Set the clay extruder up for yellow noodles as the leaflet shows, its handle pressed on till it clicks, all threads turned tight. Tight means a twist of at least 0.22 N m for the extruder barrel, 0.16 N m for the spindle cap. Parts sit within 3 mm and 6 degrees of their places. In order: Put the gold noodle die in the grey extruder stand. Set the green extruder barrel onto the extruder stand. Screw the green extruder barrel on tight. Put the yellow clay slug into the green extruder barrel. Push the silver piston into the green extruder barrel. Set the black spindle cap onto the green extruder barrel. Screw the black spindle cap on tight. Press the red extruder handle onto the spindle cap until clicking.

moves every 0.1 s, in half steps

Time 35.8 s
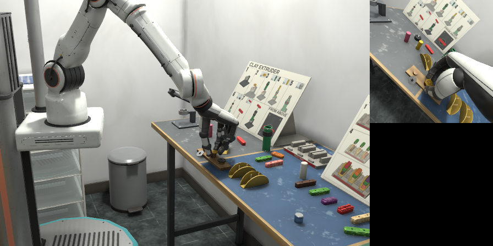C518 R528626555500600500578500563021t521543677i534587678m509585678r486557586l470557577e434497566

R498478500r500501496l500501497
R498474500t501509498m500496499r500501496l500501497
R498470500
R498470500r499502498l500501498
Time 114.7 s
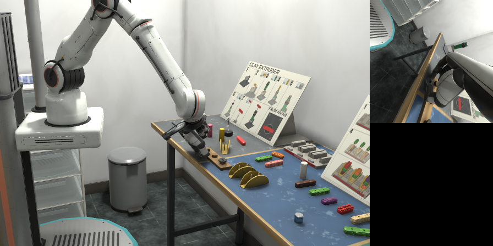C518 R517634564545587519461500592010t524543655i525586657m509562593r486558582l469559575e441504560

R496488500r499502498
R496488500
R496486500
R496486500
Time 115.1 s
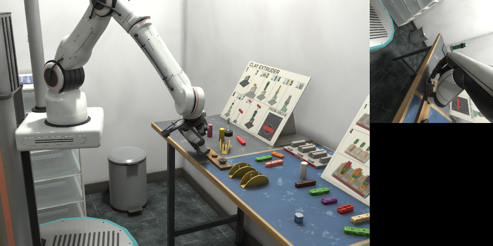C518 R517632564545587519461500592010t524543655i525586657m509563592r485560581l469559574e440503560

R496486498
R496486498
R496488500
R496492500
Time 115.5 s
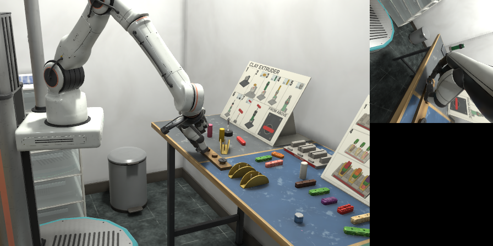C518 R516629564545587519461500592010t524543655i525586657m509563592r485560581l469559574e438501561

R498494500
hold
hold
hold
R504498506498494506500
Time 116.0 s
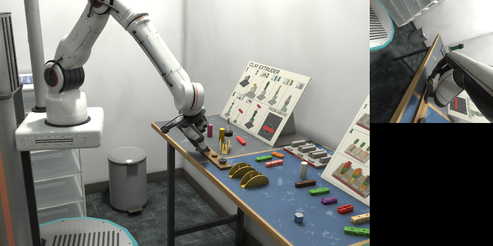C518 R516629563545587519461500592010t524543655i525586657m509563592r485560581l469559574e438501561

R510494508494490512500
R514492512491486516500
R515492515491484518500
R517494515489484518500
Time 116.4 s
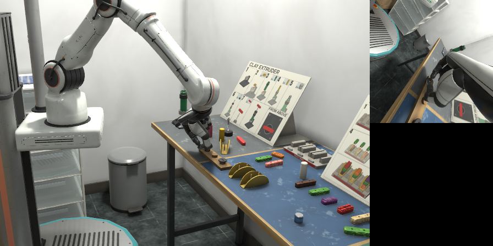C518 R518628566534592519452500588010t524543655i525586657m509563592r485560581l469559574e443504563

R517494515489484518500
R515494517489482518500
R515496517487482518500
R517498517487484516500
